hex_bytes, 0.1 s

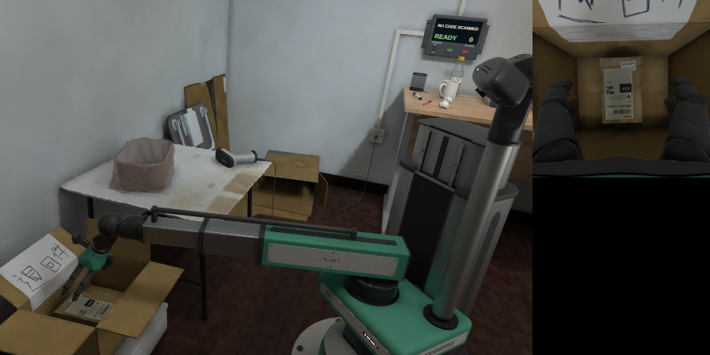R -505 841 992, -43 90 9, 21 0 98, 126, tips 19 -77 146, 18 76 145, -18 76 145, -18 -76 145. Camera 1143, 3 41 91, 100 -8 0

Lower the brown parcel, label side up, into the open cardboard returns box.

833800792800800800000800800800800800800800800800800800800
